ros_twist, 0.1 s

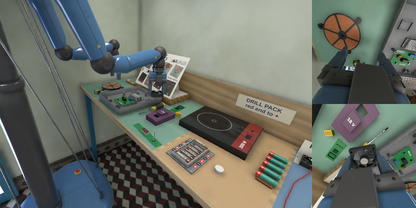R 525 -213 972, -1 -1 -100, -87 50 0, 69. L 470 210 973, 0 0 -100, 1 -100 0, 94. Base. Camera -45 -841 1295, 61 67 -43, 76 -65 7

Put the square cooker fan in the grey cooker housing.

right_twist: {linear: {x: 0.085, y: 0.235, z: -0.011}, angular: {x: -0.01, y: 0.03, z: 0.93}}
right_gripper: {position: 0.066}
left_twist: {linear: {x: 0.000, y: 0.000, z: 0.000}, angular: {x: 0.00, y: 0.00, z: 0.00}}
left_gripper: {position: 0.094}
cmd_vel: {linear: {x: 0.000, y: 0.000}, angular: {z: 0.00}}
